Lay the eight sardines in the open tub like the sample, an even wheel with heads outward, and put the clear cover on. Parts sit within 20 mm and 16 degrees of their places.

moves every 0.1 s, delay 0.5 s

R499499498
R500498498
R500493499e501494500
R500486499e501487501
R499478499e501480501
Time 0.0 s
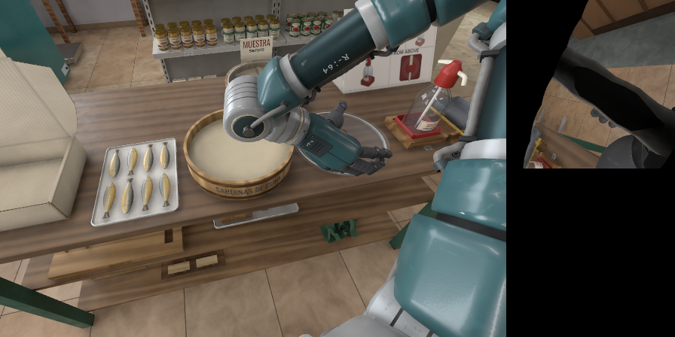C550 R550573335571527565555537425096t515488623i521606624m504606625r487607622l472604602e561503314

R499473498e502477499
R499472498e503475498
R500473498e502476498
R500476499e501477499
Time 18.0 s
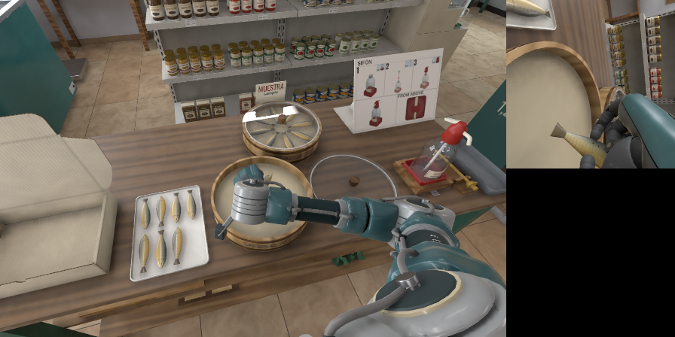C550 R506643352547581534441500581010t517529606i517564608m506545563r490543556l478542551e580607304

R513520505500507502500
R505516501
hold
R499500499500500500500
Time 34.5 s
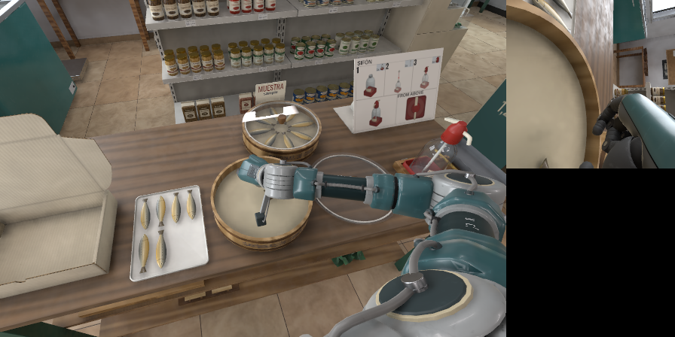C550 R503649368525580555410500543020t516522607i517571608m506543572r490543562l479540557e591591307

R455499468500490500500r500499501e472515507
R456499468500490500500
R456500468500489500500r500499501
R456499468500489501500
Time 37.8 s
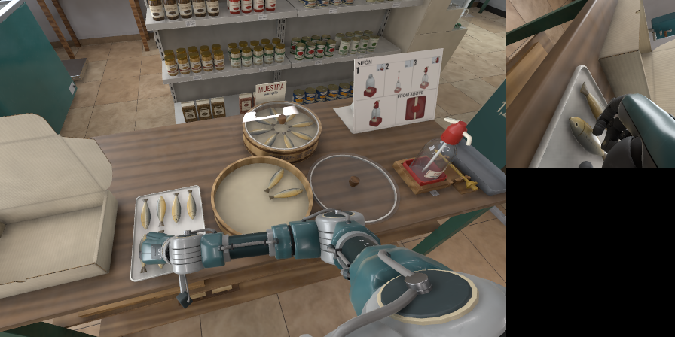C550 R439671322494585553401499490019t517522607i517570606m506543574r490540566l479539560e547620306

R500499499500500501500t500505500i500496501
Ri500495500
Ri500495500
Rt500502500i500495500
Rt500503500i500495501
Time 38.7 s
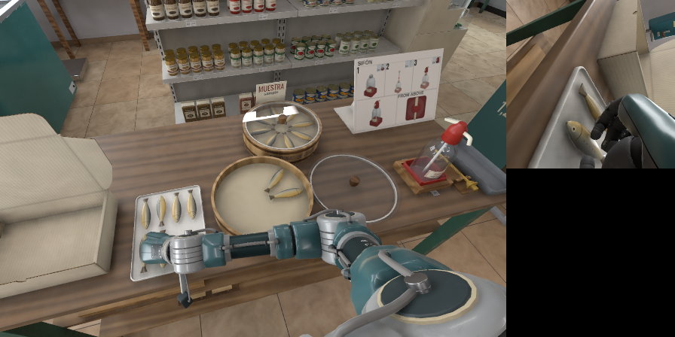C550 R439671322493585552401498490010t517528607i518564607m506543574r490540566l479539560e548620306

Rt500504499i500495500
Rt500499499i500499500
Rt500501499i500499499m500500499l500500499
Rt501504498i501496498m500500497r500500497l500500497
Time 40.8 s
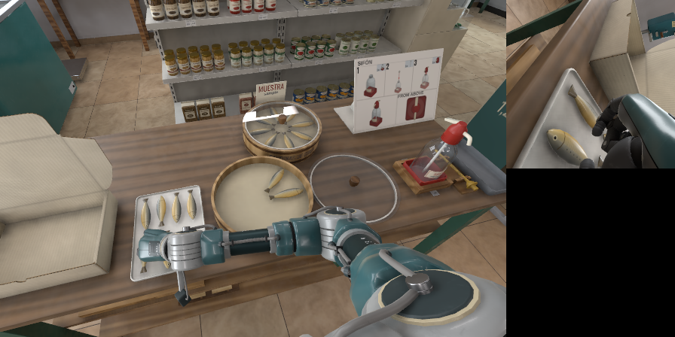C550 R439665322493585552401498490018t517524606i517570608m506544573r491540563l479539558e548619307

R500500499
hold
R501501499
R505506498499500500500
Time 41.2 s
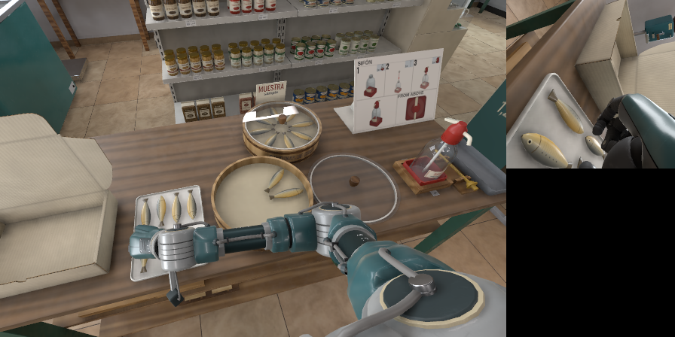C550 R437658322493582556401499490019t517522607i517571608m506543574r490540565l478539560e545618309

R509513496498501500500
R511518496497501501500
R510520496497501501500
R507518497497500500500
R502515498
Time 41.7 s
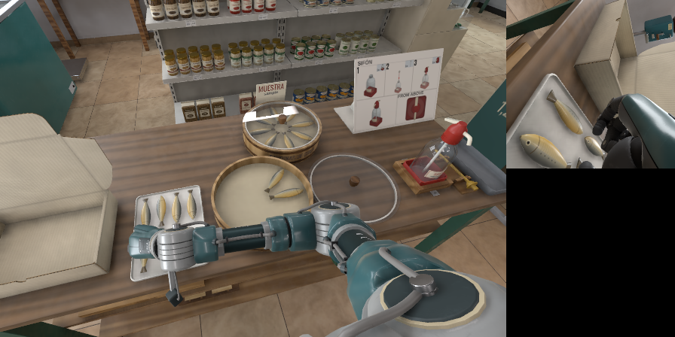C550 R437659322493582556401499490019t517522607i517571608m506543574r490540566l478539560e545618310

R500513499
R499511498
R500506498
hold
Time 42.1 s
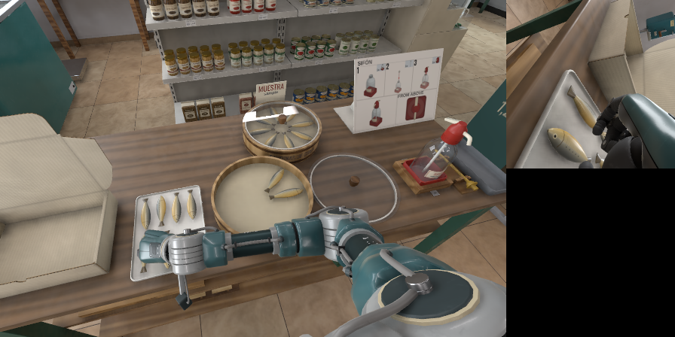C550 R441666320493585553400498491020t517522607i517571608m506543574r490540566l478539560e549619307

hold
hold
R499501499
R499502499
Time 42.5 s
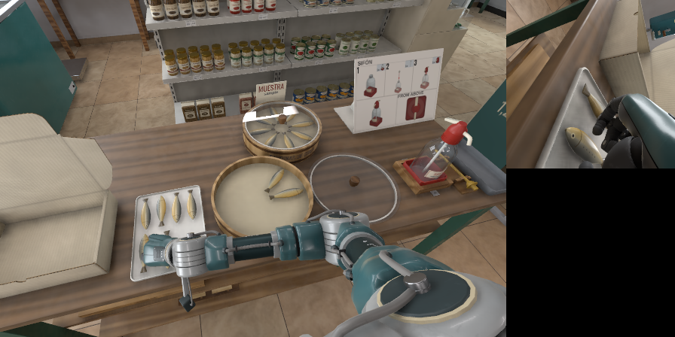C550 R441671320493585552400498491020t517522607i517571608m506543574r490540566l478539560e550620306

hold
hold
hold
R500501499
hold
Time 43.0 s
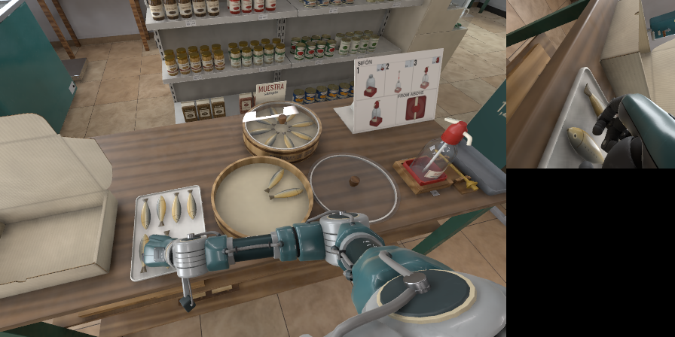C550 R441671320493585552400498491020t517522607i517571608m506543574r490540566l478539560e550621305

R500501499
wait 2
R499501499
R499502499
hold
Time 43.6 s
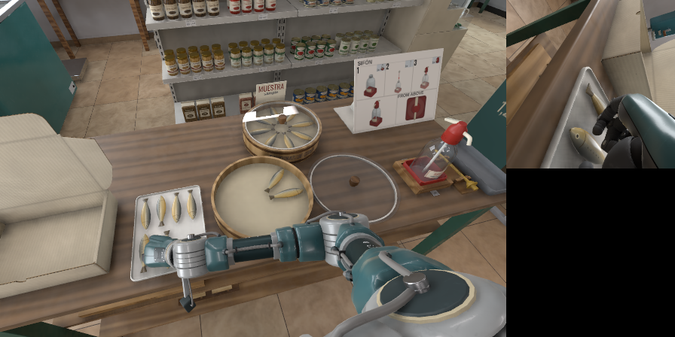C550 R441672320493585552400498491020t517522607i517571608m506543574r490540566l478539560e550621305

hold
hold
Rt501505500i501495500
hold
Ri501495500
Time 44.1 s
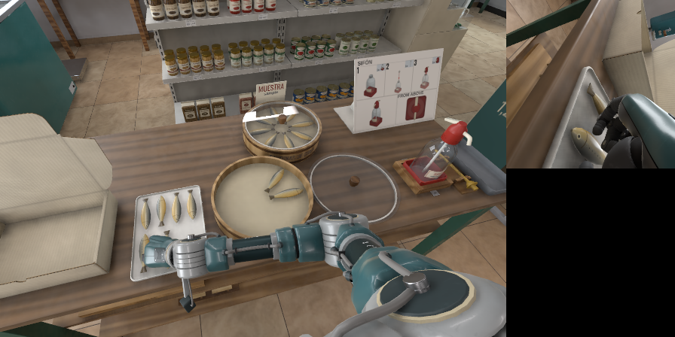C550 R441673320493585552400498491020t517522607i517571608m506543574r490540566l478539560e550621305

Rt500502500i500495500
Rt499498499i500499499
Rt499500498i500497498m500500499r500500499l501500499
Rt500504498i501496498m500500497r500500497l501500497
Rt501506498i501494498
Rm500500497r500500497l501500497
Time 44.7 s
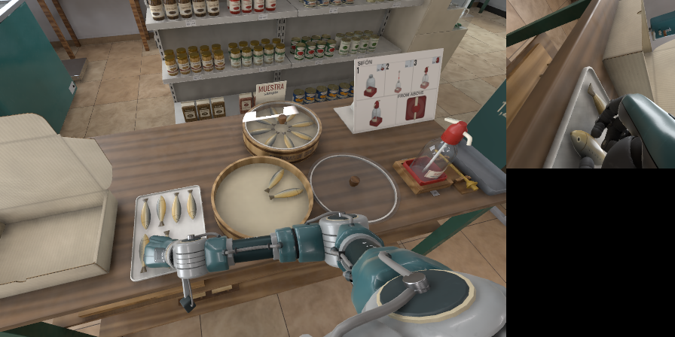C550 R441673320493585552400498491013t518526607i518567608m506543574r490540566l478539560e550621305

R500500499i501493498m500500497r500500497l501501497
Rm500500497
Rm500500497r499500497l500500498
Rm500500497l500500498
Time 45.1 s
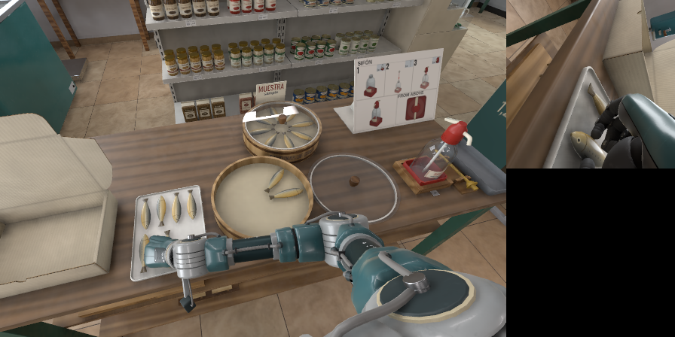C550 R441673320493585552400498491013t517526606i518565607m507543573r490540564l479539558e550621305

Rm500500497r500501497l500500498
hold
Rm500500497r500501498l500501499
hold
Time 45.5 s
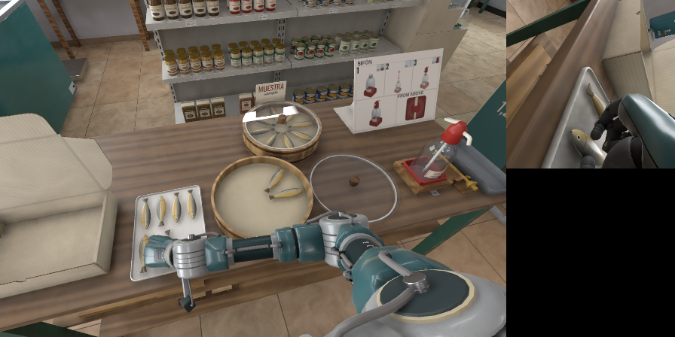C550 R441672320493585552400498490010t517528606i518564607m507543569r491540561l480540555e549621305

hold
R499499499500500500500m500501499r499501499l500501499
R499496499
R499492499
R500487499t500504499i501493498m500501500r500501500
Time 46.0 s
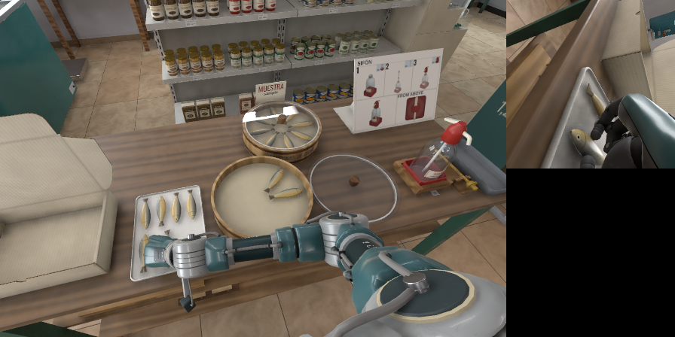C550 R441672320493585552400498490010t517529606i518564607m507544564r490541557l479540552e549621305

R499478500t501504499
R499470499t500504500i500497500
R499462499502498501500t500502502i500500503m500498512r500498510l501498509
R500472499t500502502i500498503
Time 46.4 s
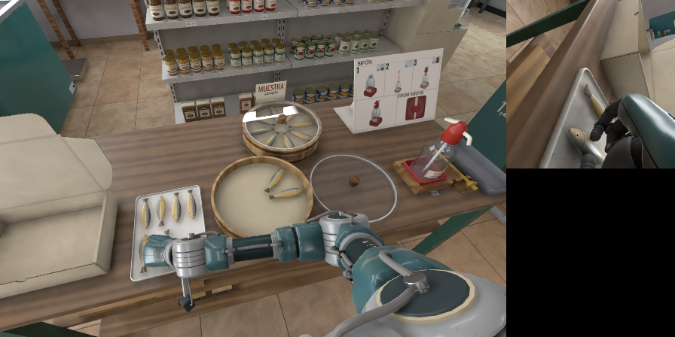C550 R441671320493585552400498490008t517530605i518562607m507544563r490542556l478541551e550621305

R500487500501498500500t500503502i500497502
Rt499504501i500495500
Rt499504500
Rt500504500
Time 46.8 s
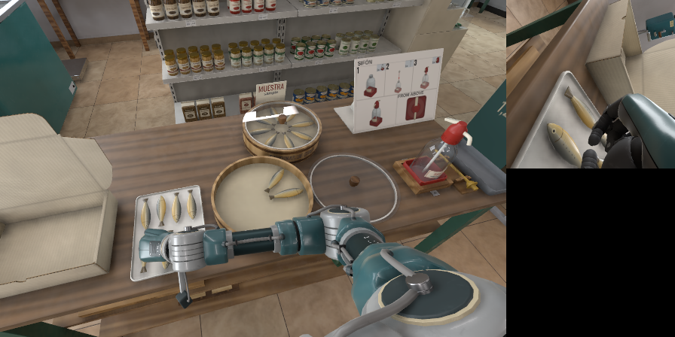C550 R441662320493585552401498490000t518535604i519555605m507545563r490542557l478541551e550619308

Rt500497500i499506500
R500499499t501491501i499512500
R500497499t500488498i498514499
R501492498501501499500t499487499i498514499
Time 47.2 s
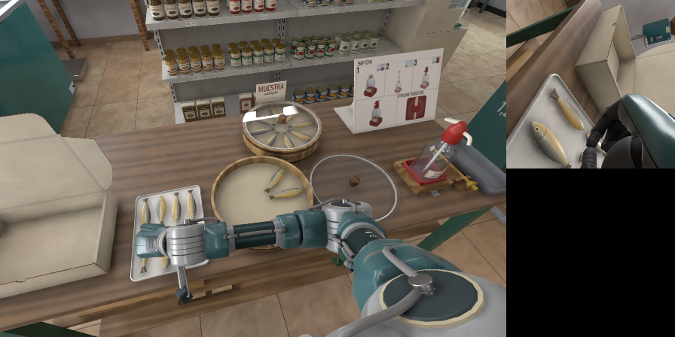C550 R441656320491584553401497488000t517538607i519552608m507543574r490541566l479539560e550616310

R501493498503501499500i499509500
R500505497504502499500
R500517497503502498500
R500514498t500499500
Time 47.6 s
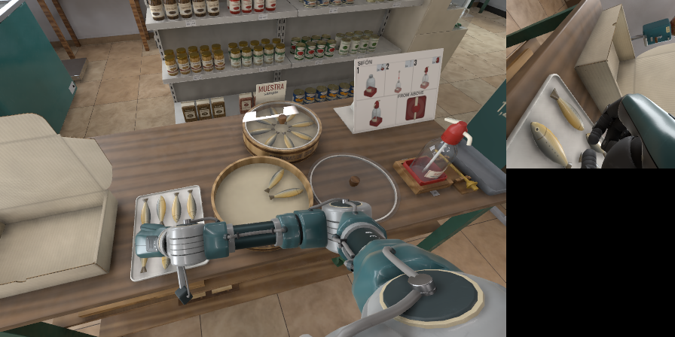C550 R441656320491584553401497488003t518534607i518560608m507543575r490541566l479539560e550616310

hold
R500500499501500500500
hold
hold
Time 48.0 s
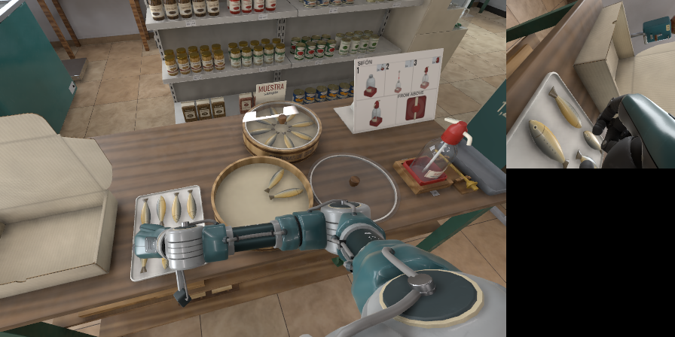C550 R441656320493583556401499490019t517523606i517571608m507543575r490541566l479539560e550617310

R500512498498506501500
R500524497496512502500
R501528497496512501500
R500521498498508501500
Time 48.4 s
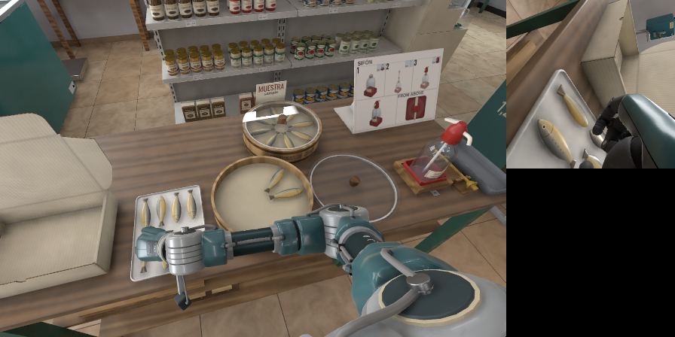C550 R442659320495582557400500491019t517523606i517572608m507543575r490541566l479539560e549618308

R500516499499504501500
R500512498
R500507499
hold
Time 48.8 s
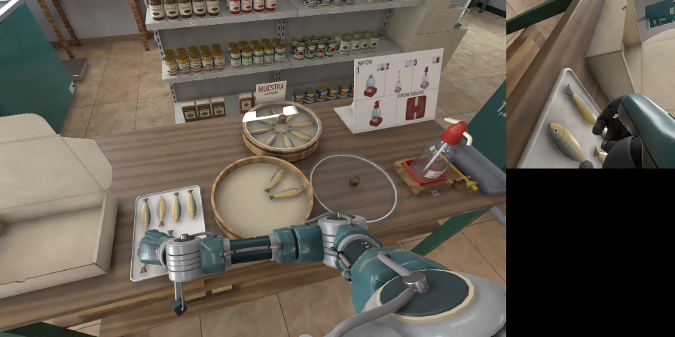C550 R442665320499584554400499501019t517523606i517572608m507543575r490541566l479539560e549621305

hold
hold
R500500499
R500501499500500499500
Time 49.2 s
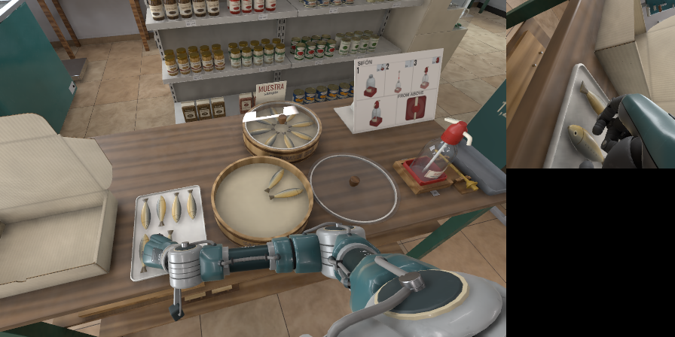C550 R442671320501585553400498506019t517523606i517572608m507543575r490541566l479539560e548625301

hold
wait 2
R500501499
R500502500
R500502500500499500500
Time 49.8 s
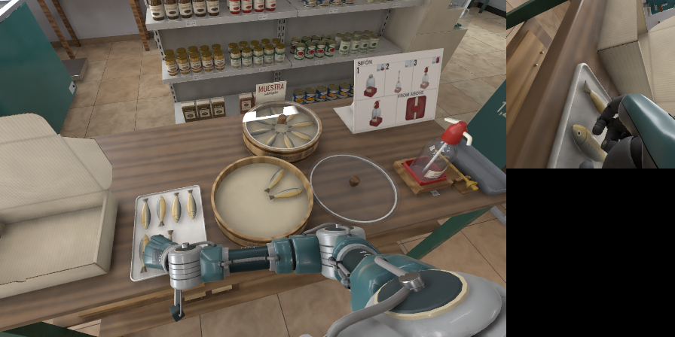C550 R442672320502585553400498506019t517523606i517572608m507543575r490541566l479539560e548625300

hold
hold
R499500498501501500500
R499501498
hold
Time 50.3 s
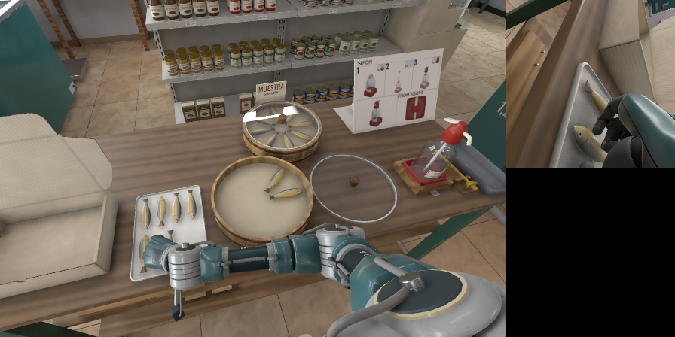C550 R442673320502585553400499506019t517523606i517572608m507543575r490541566l479539560e548625300

hold
hold
R500501499t501505500i501495500
hold
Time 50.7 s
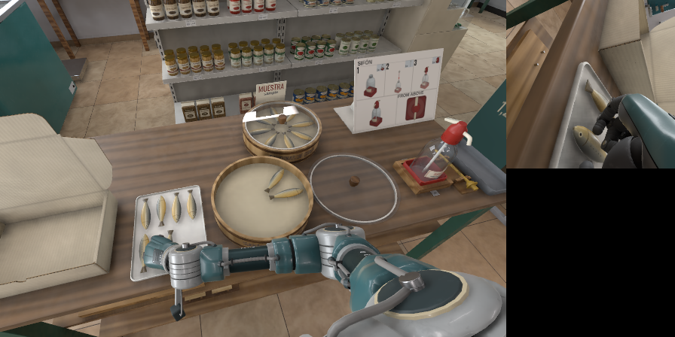C550 R442673320502585553400498506019t517523606i517572608m507543575r490541566l479539560e548625300

R500501499i500495500
Rt500498500i500499499
Rt499499500i500498499m500500499r500500499l500500499
R500500499t500502499i501496498m500500497r500500497l500500497
Rt500505499i501495498
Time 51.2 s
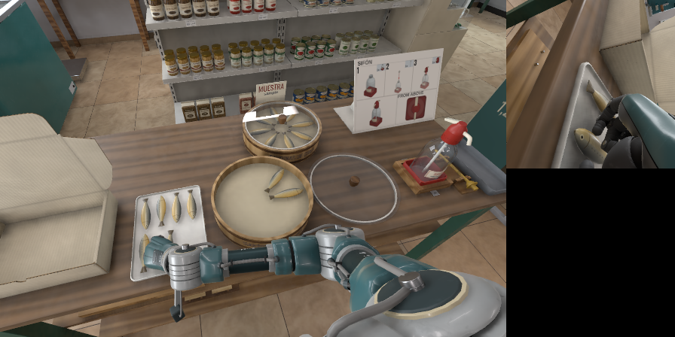C550 R442673320502585553400498506016t517525606i517569608m507543575r490541566l479539560e548625300

Rm500500497r500500497l501500497
Rt501506498i501494498m500500497r500500497
Rm500500497l501501498
Rm500500497r500500497l500500498
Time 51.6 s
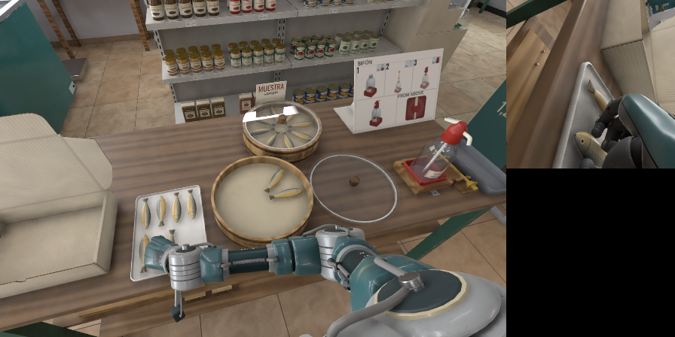C550 R442673320502585553400498506014t517525606i517567607m507543574r490541565l479539559e548625300

Rm500500497l500500498
Rt500503499i500496499m500500497r500501497l500500498
Rt500501499i500497500l500501498
R500499499m500501499l500501499
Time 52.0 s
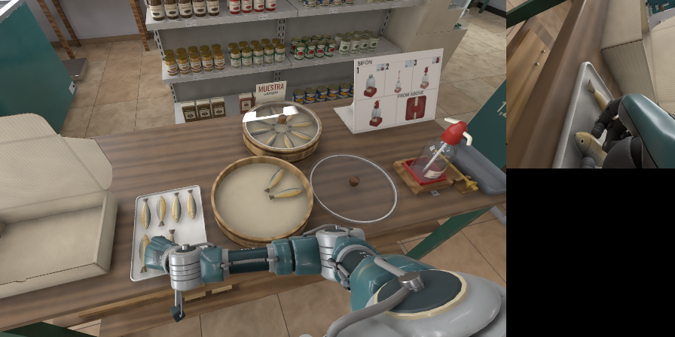C550 R442673320502585553400498506012t517527606i518565607m507543570r490540561l479539556e548625300

R500496499t500502499i501496499r500501500
R500491499500500501500m500501499r500501500
R499483499
R500475499r500501499e500492511
R500465499501498499500
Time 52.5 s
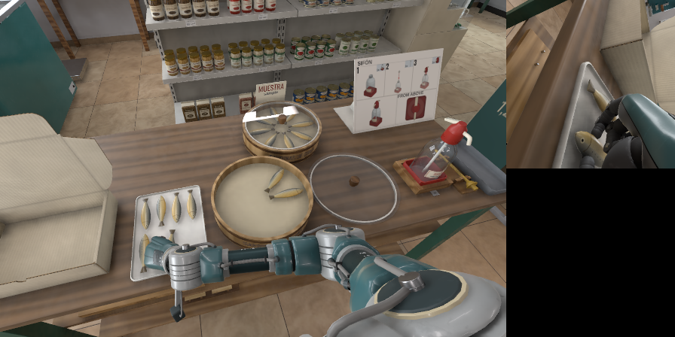C550 R442673320502585553400498506011t517528606i517565607m507543566r490541558l479540553e548625300

R500456500503495499500
R503450501504491500500
R511448503505487500500
R525457509504484500500
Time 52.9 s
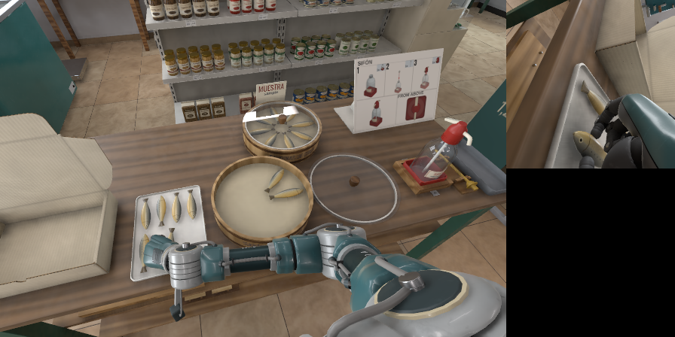C550 R443671320501585553400498506012t518527607i518565608m507544565r490542558l478541552e548625300

R540472514502483500500t500504498i501495498m500500499l500501499
R551488519500482499500i501494498r500500499
R555497520499481499500t500505497m500501498
R556501520499481499500
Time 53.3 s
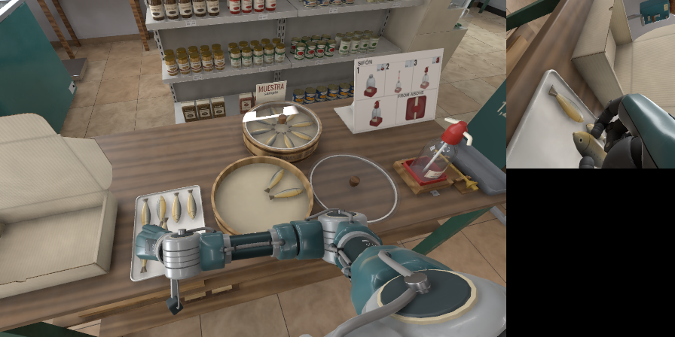C550 R443656320499583555400498501012t518527607i518565608m507544565r490543557l478541552e549619307

R556501520499482500500
R552500519499484500500e544439494
R544500516499487500500e530449494
R537500514500489500500e523464491
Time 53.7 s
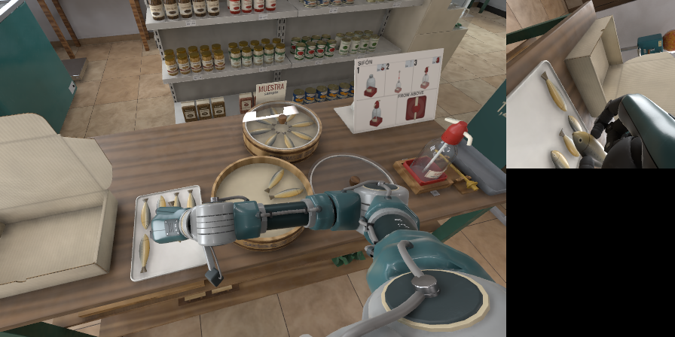C550 R456641325485581557403498476012t518527607i518565608m507545564r490543557l478542552e568604315

R535501513500489500500e520477487
R536501513500488500500e520487483
R537500513499487500500e518494482
R539500513499486500500e516492484
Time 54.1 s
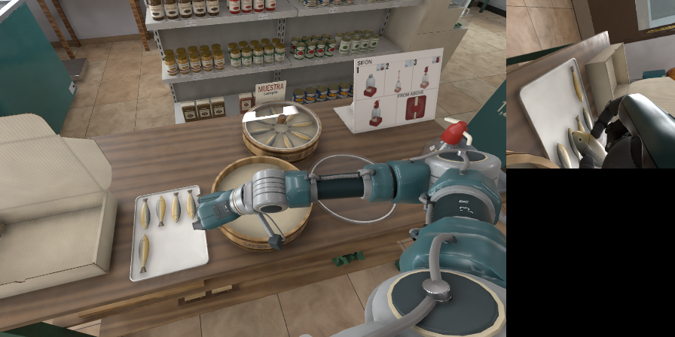C550 R477641333471581551412499452012t518528606i518565608m507545563r490543556l478542551e590581313

R545499516500485500500
R550499518500484500500
R551501518498483498500
R543508515496485496500
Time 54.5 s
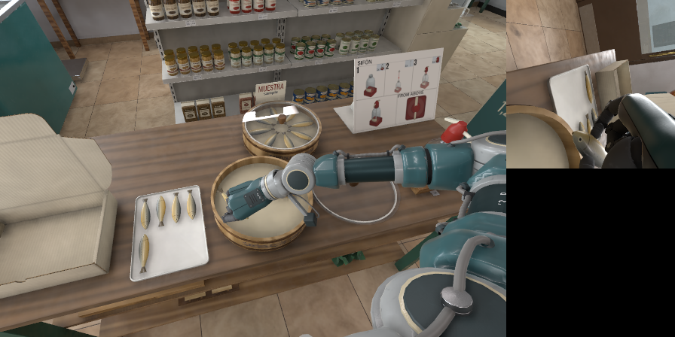C550 R492641339464581547420500439012t518528606i518565608m507545563r490543556l478542551e599570309

R528520510496489495500
R514531503497494495500
R505533499499497497500
R503530497
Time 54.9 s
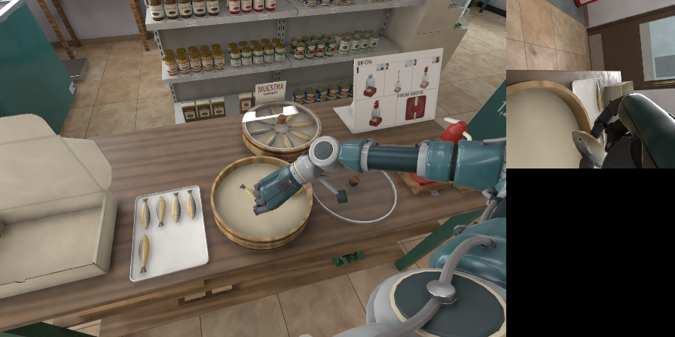C550 R510641345456581538434500425012t518528606i518565608m507545563r490543556l478542551e604566303

R502524496
R502519496
R502513497
R501508498
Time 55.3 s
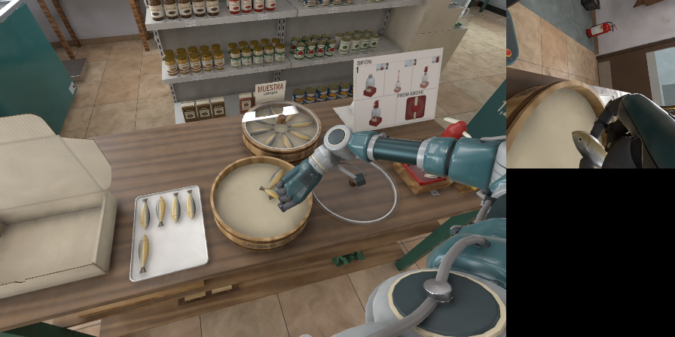C550 R523648350455585527447499415012t518528606i518565608m507545563r490543556l478542551e602569305

R500504498
hold
hold
hold
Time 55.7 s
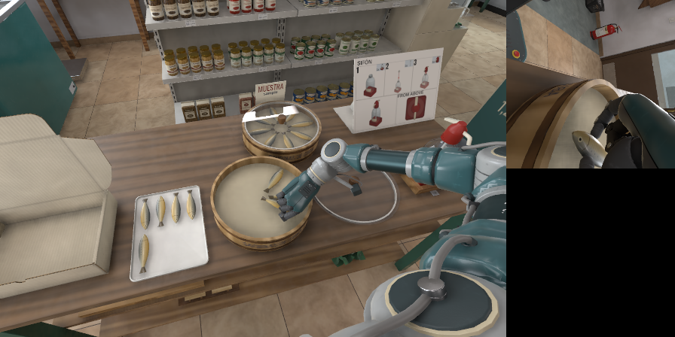C550 R524659349455585527448499415012t518528606i518565608m507545563r490543556l478542551e600574306

hold
hold
R499498500
hold
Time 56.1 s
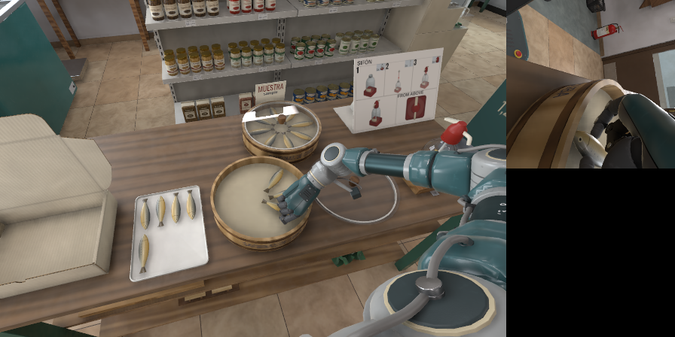C550 R525662349456586527448499415012t518528606i518565608m507545563r490543556l478542551e599575306

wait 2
Rt500503499i500496499
R500497499t500501500i500499500
R500491499t500499500i500501500
R499483499t500498500i500502500
R494473497501501501500t500497499i500502499
R486468494502502503500t500497500i500504500m500500501r500500501l500500501
